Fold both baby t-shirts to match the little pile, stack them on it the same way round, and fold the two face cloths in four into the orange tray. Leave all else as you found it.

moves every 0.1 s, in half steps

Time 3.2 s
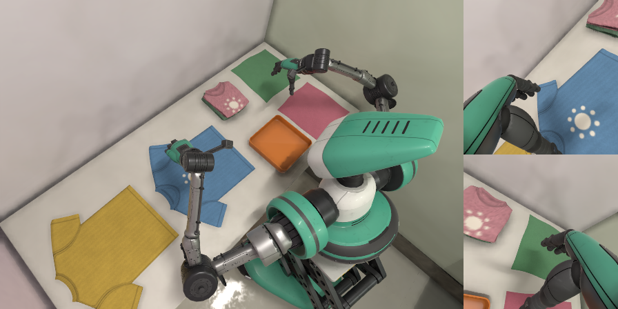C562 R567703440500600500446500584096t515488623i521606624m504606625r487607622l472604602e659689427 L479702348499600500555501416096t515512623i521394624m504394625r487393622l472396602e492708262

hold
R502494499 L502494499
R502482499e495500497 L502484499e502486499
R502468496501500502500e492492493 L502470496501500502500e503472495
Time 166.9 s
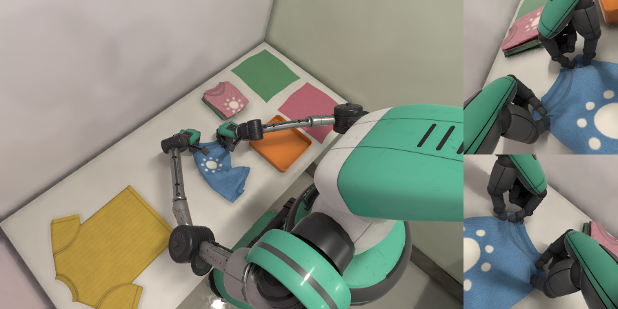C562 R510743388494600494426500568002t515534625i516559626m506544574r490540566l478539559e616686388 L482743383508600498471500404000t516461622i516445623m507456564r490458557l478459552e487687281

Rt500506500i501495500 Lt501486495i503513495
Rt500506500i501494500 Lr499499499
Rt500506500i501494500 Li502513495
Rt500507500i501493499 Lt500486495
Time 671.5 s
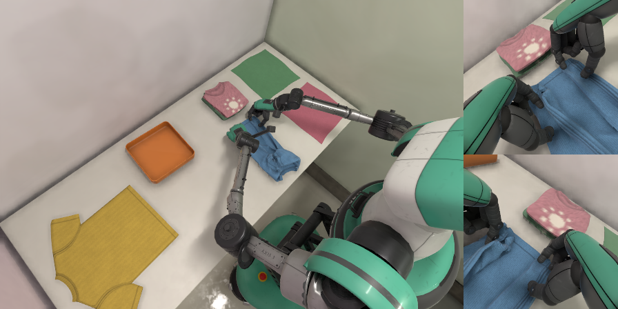C562 R545743418487598482420500559020t515523624i515571625m507544574r490540566l479539559e651686383 L531743396523597512543501410019t515477624i515429626m507457574r490460566l478460559e517681285

R500508497 L500504500
R499508499 L500504500
R499508499 L501504499
hold
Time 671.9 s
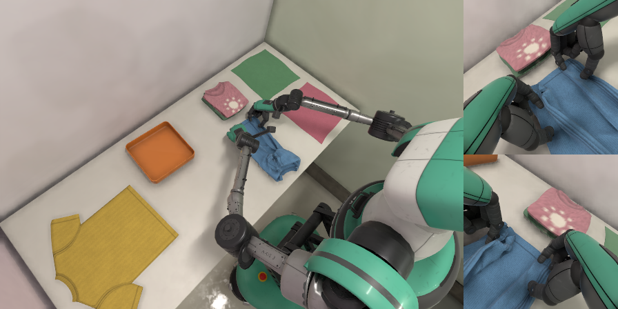C562 R545743418486598483420499560020t515523624i515571625m507544574r490540566l479539559e650686383 L531743396523597512543501410019t515477624i515429626m507457574r490460566l478460559e517681285

Rt500500501 L500506500i499500499
hold
L500504500
R500508497t501503500i500498500 Lt500498500i500501500
Rt500506500i500495500 Lt500496501i500503501
L500506500t500496500
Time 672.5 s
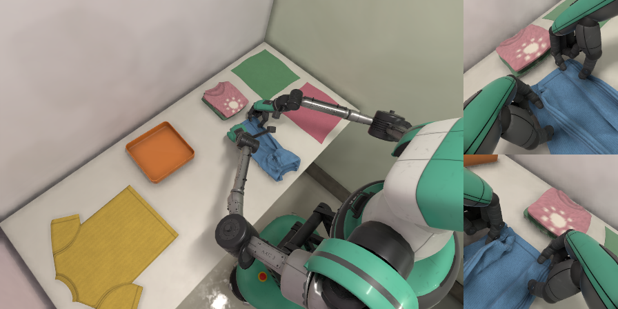C562 R545743417487598483420500559016t515526625i515568625m507544574r490540566l479539559e650687383 L531743396523597512543501410017t515475625i515430625m507457574r490460566l478460559e517682285

Rt500506500i500495500 Lt500495500i500504500
Rt500506500i500495500 Lt499494500i500506500
Rt500506500i500495500
Rt499506500i500494500 Lt499495500i500505500
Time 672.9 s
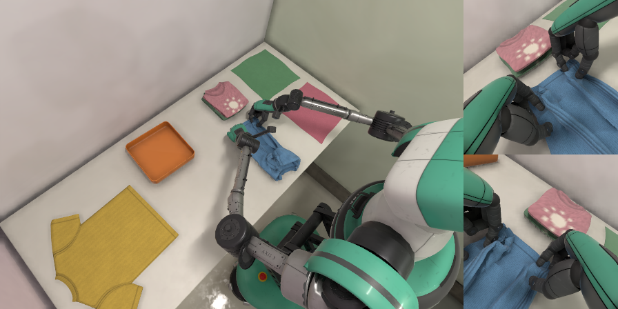C562 R545743417486598483420499559008t516531625i515563626m507544574r490540566l479539559e650687383 L532743396523597512543501410010t515470625i515434626m507457574r490460566l478460559e517682285

Rt499506499i500494500 Lt500494500i501506500
Rt499507499i501494500 Li501506500
Rt499506499i501493499 Lt500494500i501506500
Rt499505500i501493500 Lt499494500i500506500
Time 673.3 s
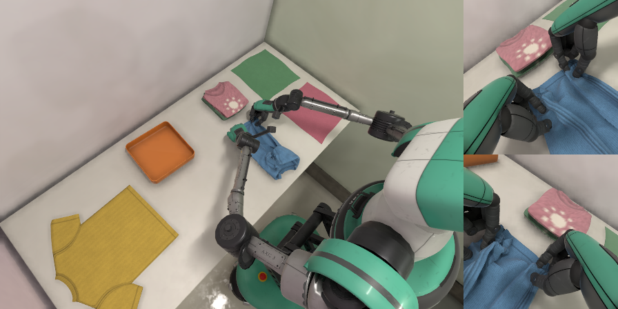C562 R545743417486598483420499559000t516537625i516557626m507544574r490540566l479539559e650687383 L532743396523597512543501410002t516465625i516440626m507457574r490460566l478460559e517682285

Rt500505500i501494500 L499508499t499494500i500507500
Rt499506500i501493499 Lt499493499i501507499
Rt499508499i501491497 Lt499491499i501509499
Rt500510497i502489497 Li501504499
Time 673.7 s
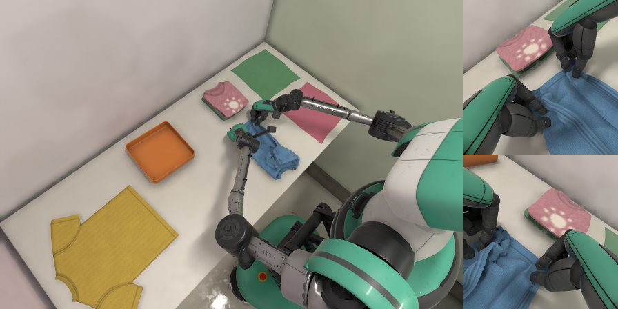C562 R545743417486598483420499559000t516538626i516555627m507544574r490540566l479539559e650687383 L532743396523597512543501410000t516462626i516443627m507457574r490460566l478460559e517682285

Rt501522491i504477491m500500497r500500498l500500498 Lt500490497i502510497
Rt503532485i507467484r500500497 L497508500t501478491i504523491m500500498r500499498l501500498
Rt503534483i506465482m500500497l501500497 Lt503468484i506533484m500500497r500500497
Rt503535483i507466482m500500497r500500497 Lt503465483i506535482m500500497l501499497
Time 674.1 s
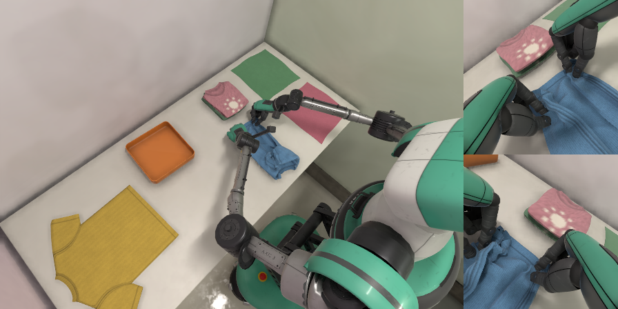C562 R545743417486598483420499559000t516538626i516553626m507544571r490540563l479539557e650687383 L531743396523597512543501410000t516460625i517445626m507456572r490460564l479460557e517682285

Rm500500497r500500497l501501498 Lm500500497r500500497
Rm500500497l500500498 Lm500500497r500500497l501500498
Rm500500497r500500497l500500498 Lm500500497l500500498
Rm500500497l500500498 Lm500500497r500500497l500500498
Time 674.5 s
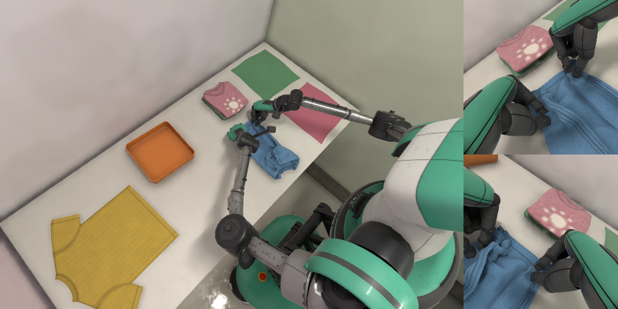C562 R545743417486598483420499559000t516538626i516553626m507544567r490540560l479539554e650687383 L531743396523597512543501410000t516460626i516445626m507456568r490460561l479460555e517682285

Rm500500497r500501497l500501498 Lm500500497l500500498
Rm500500497l500501498 Lm500500497r500499497l500499498
Rm500500497r500501498l500501498 Lm500500497l500499498
Rm500501498r500501498 Ll500499498
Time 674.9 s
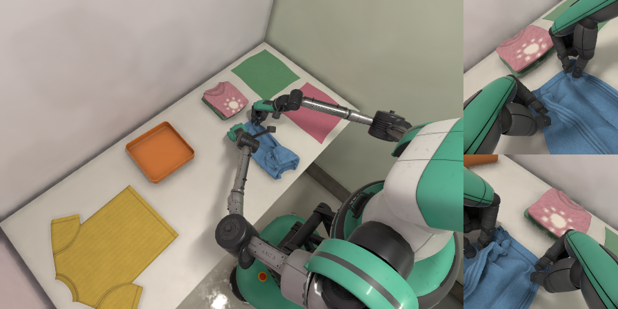C562 R545743417486598483420499559000t516538626i516553626m507544563r490541557l478541552e650687383 L531743396523597512543501410000t516460626i516445626m507456564r490459557l478459552e517682285

Rl500501499 Lm500499498r500499499
Rr499501499l500501499
Rr499502499 Lm500499499
Lr499499499
hold
Lr499499499
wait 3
R503504500500500500500 L499502499
R503498500501500501500 L499494499501498501500
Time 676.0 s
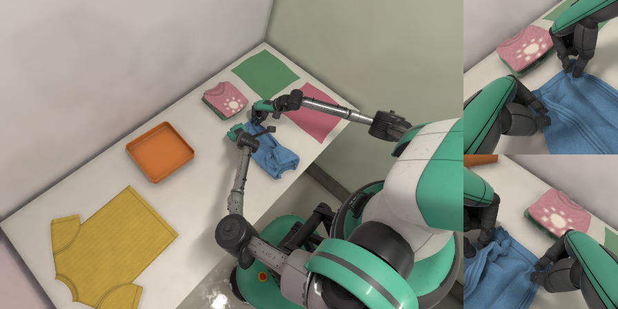C562 R545743417486598483420499559000t516538626i516553626m507545563r490543556l478542551e651687383 L531742396523597512543501410000t516460626i516445626m507455563r489458556l478458551e517682285

R500488500503500503500 L499486499503498503500
R500478500503500503500 L500478500503500503500
R499470501504500504500 L500472503504500504500
R499468501504500504500 L500468503504500504500
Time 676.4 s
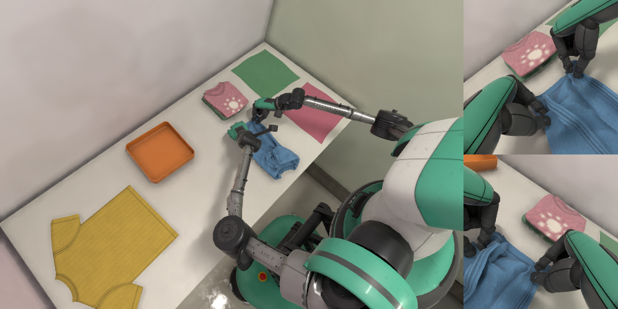C562 R545739418484598485420495559000t516538626i516553626m507545563r490543556l478542551e653686383 L531738396520597515544505410000t516460626i516445626m507455563r489458556l478458551e516681284

R499468501506498506500 L499468501506500506500
R497466503509496508500 L499468501507498507500
R496468504510496510500 L497470503509496508500
R496468504509496508500 L499470504510496510500
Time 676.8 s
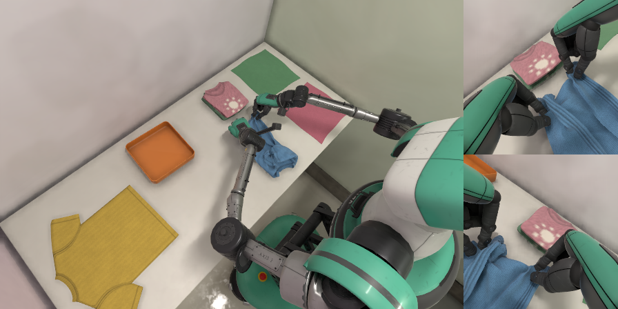C562 R544732418478597490419488557000t516538626i516553626m507545563r490543556l478542551e655685384 L530731397515597520545512411000t516460626i516445626m507455563r489458556l478458551e514681283

R494468506509496508500 L497470506510498510500
R494468509510496507500 L497470506509498508500
R494472509510498507500 L496470507507496507500
R493474507507498507500 L497472506509496506500
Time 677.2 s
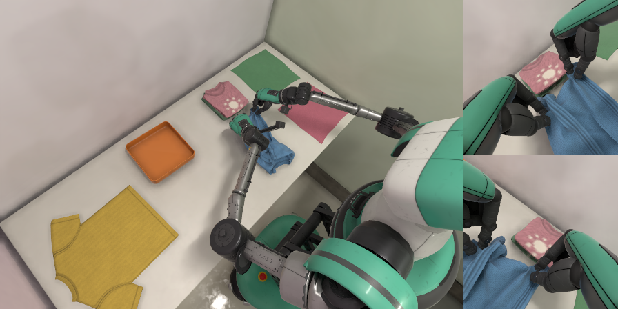C562 R542726420473596496419480554000t516538626i516553626m507545563r490543556l478542551e657683384 L529725399508596526546520413000t516460625i516445627m507455563r489458556l478458551e514681282

R494480506506498506500 L497480506507498507500
R494484506504498504500 L497486503e494494500
L500492503503500503500e496494501
hold
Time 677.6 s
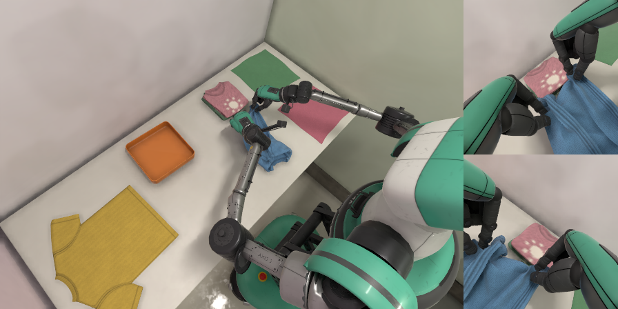C562 R541723421471596498419477553000t516538626i516553626m507545563r490543556l478542551e657683385 L529723399505595529546524414000t516460625i516444627m507455563r489458556l478458551e513680282

L500500500
hold
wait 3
R500498500501500501500 B505498500
B513494500
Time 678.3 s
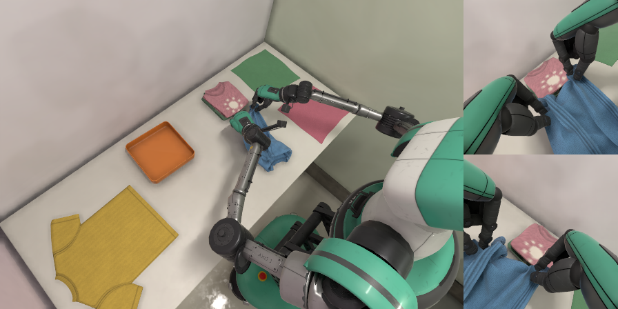C562 R541723422470595499419475553000t516538626i516553626m507545563r490543556l478542551e657683385 L529722400505595530546524414000t516460625i516444627m507455563r489458556l478458551e513680282

B522490500
B528488500
B533486500
B535484501
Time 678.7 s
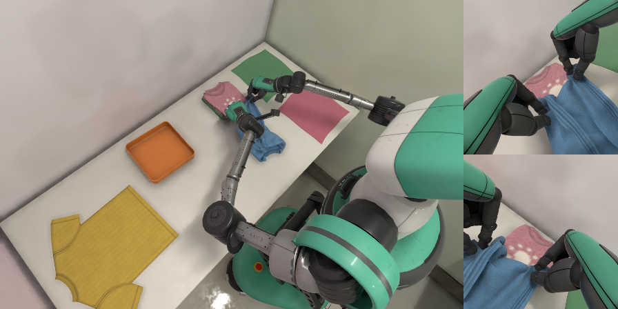C562 R536723435470596498419476553000t516538626i516553626m507545563r490543556l478542551e652683396 L524723413506595529546524414000t516460625i516444627m507455563r489458556l478458551e509680293

B535484501
B531487500
R501500499 B524490500
B516493500
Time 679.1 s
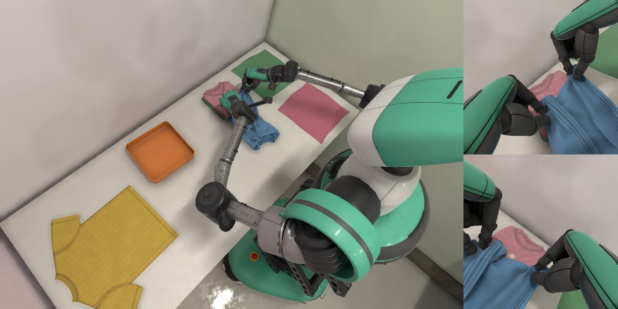C562 R531724447471596498419476553000t516538626i516553626m507545563r490543556l478542551e647683409 L518723425506596529546523414000t516460625i516444627m507455563r489458556l478458551e503680306

hold
hold
hold
hold
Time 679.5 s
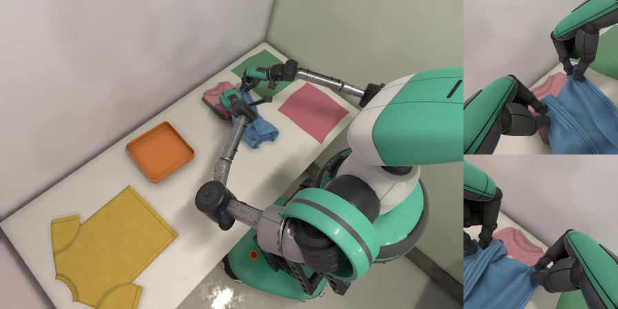C562 R531723447470596499419476553000t516538626i516553626m507545563r490543556l478542551e646683411 L519722425505595530546524414000t516460625i516444627m507455563r489458556l478458551e503680308

hold
hold
hold
hold
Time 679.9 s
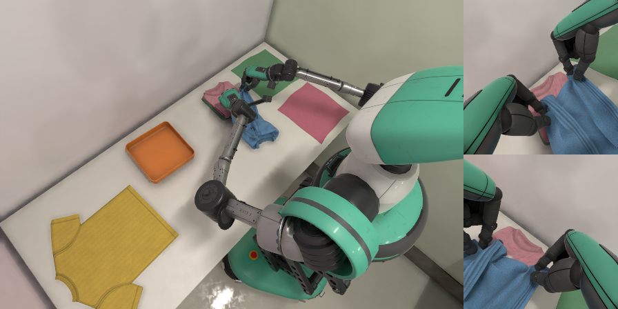C562 R531723447470596498419476553000t516538626i516553626m507545563r490543556l478542551e646683411 L518723425506595529546524414000t516460625i516444627m507455563r489458556l478458551e503680308

R497498503 L497498503501500501500
R490498510501500501500 L492500509
R485498516503500503500 L486500514503500503500
R482496519504498504500 L482498519503498503500
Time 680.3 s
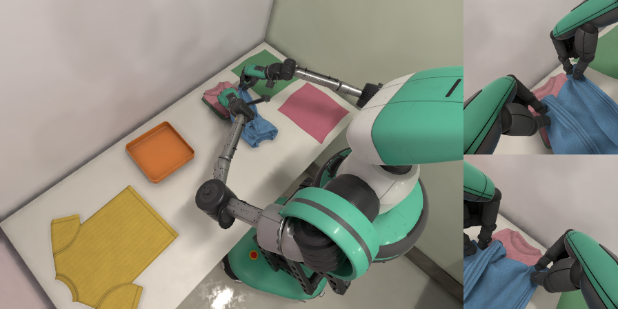C562 R528723449469595500419474552000t516538626i516553626m507545563r490543556l478542551e645683411 L516723427504595530546525415000t516460625i516444627m507455563r489458556l478458551e503680308

R478496520504498504500 L479498522506498503500
R475498523504498504500 L479496522507498504500
R475498523504500504500 L476498522506500506500
R475500523506500503500 L473500522504500504500
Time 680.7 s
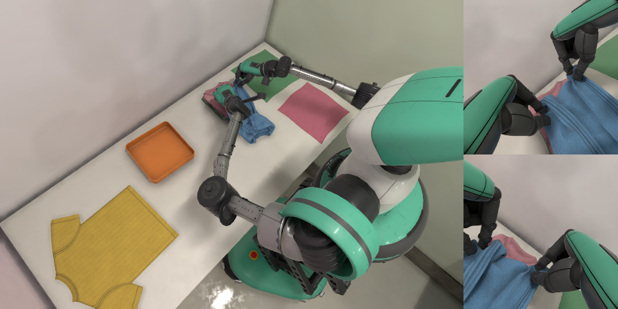C562 R523723454467594502419470551000t516538625i516553626m507545563r490543556l478542551e640684411 L511723432501594534545529416000t516460625i516444627m507455563r489458556l478458551e504679311

R472500523506498503500 L472502523506498503500
R469502523504498504500 L473504522506498503500
R468504522504498504500 L472506520504498504500
R471510519 L473508516503498503500
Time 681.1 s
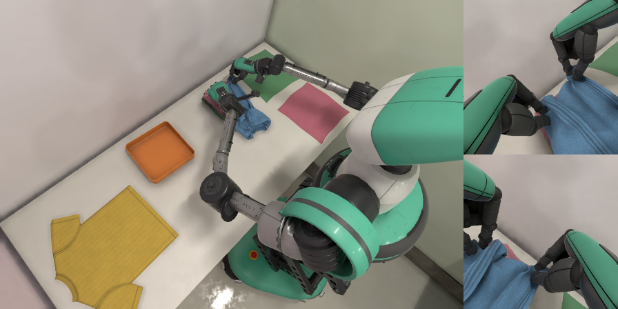C562 R517724458465593504419467548000t516538625i516553626m507545563r490543556l478542551e633684412 L505724436499593536546533417000t516460625i516444627m507455563r489458556l478458551e506679314

R480514512497500497500 L480512509497498497500t503466483
R490516502493500493500 L489516500491498492500
R500520494488500489500 L500520494488500489500e497488509
R505522489487500487500 L506522491488500486500e499490507
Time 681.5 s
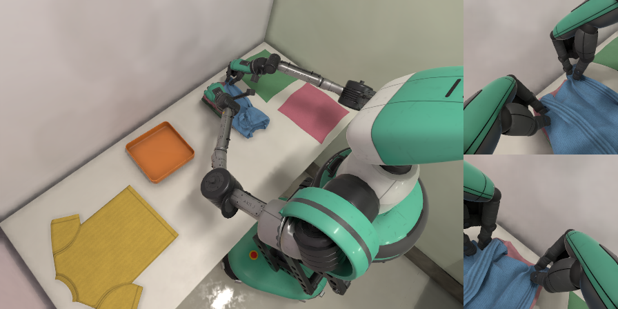C562 R515728458470595498417475550000t516538625i516553626m507545563r490543556l478542551e627683412 L504728436504595531548525416000t516460625i516444627m507455563r489458556l478458551e506677316

R508522489488500489500 L508522489488500489500e499494504
R507516490491500492500 L508518489491500492500
R506512494494500494500 L506510491494500494500
L501504496
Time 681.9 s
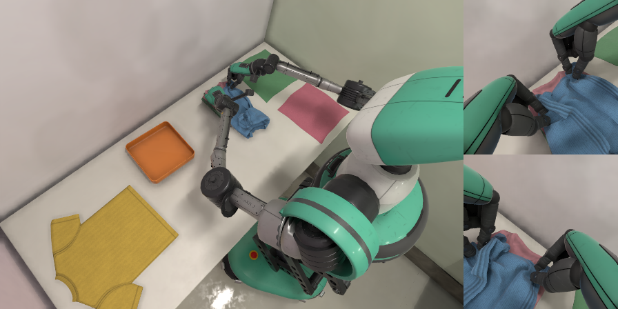C562 R517731456475597493416482551000t516538626i516553626m507545563r490543556l478542551e626683412 L506731434510596526550518415000t516460625i516444627m507455563r489458556l478458551e506677316

R501500499
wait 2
Rt503534483i507467482 Lt503466483r500499500
Rt502524489i504478489m500499502r500499502l500499501 Lt502477489i504523489m500501502r500500502l500500501
Rt500502497i501500498m500499506r500499503l501499503 Lt500500497i501502497m500501506r500501503l500501503
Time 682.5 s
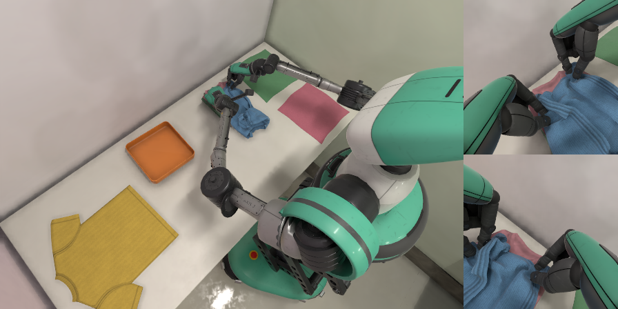C562 R517731456475597493416482551000t516538625i517554626m507545564r490542557l478541551e626683412 L506731434510596526550518415000t516460625i516444626m507456564r490457557l478458552e506677316

Rt499486499i498517500m500499510r500498508l501498507 Lt499515499i499486499m500503509r500502508l501503506
Rt499483499i498519499m500499509r500499505l501499505 Lt499518499i498482499m500500509r500501505l501502507
Rt499482500i498519499m500500502 Lt499519500i498483500
Rt499493500i499507499m499500502r500500502l500500502 Lt500508500i499493500m500500502r500500502
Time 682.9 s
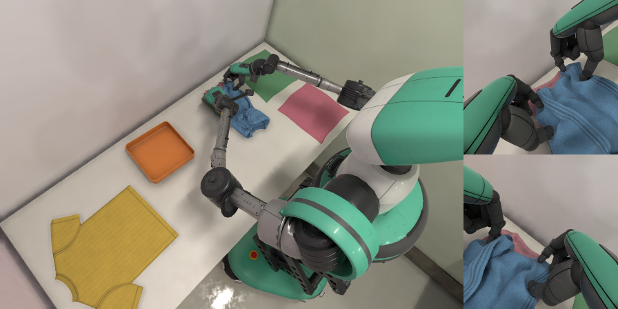C562 R517731456475597493416482551022t515521624i515573625m507544572r490541563l479540557e626683412 L506731434510596526550518415021t515478624i515427625m507456574r490459563l479461559e506677316

Rt500499500i500500501 Lt500502500i500501500m499500501r500500502
Rt500505500i500500501r500499503l500499502 Lt500498500i500502500
Rt501509499i501496499m501500500r500500501 Lr500500502
Rt501513498i501491498m501500497r500500498l501500498
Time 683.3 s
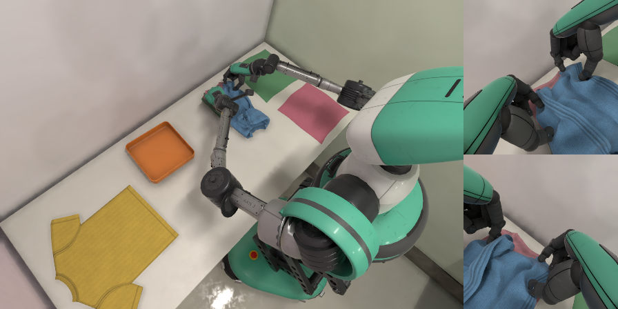C562 R517731456475597493416482551016t515527624i515571625m506543573r490540565l478539559e626683412 L506731434510596526550518415020t515478624i515428625m506457574r490459565l479461559e506677316

Rt501509499i501493499 Lt500497500i500503500r500501501
Rt500504500i500497500m500500497r500500497 Lt501493499i501507499m500500498r500500498l500500498
Rm500500497r500500497l500500498 Lt501492499i501508499m500500497r500500497l501500497
R501498499t499499501m500500497l500500498 L500498500t500495499
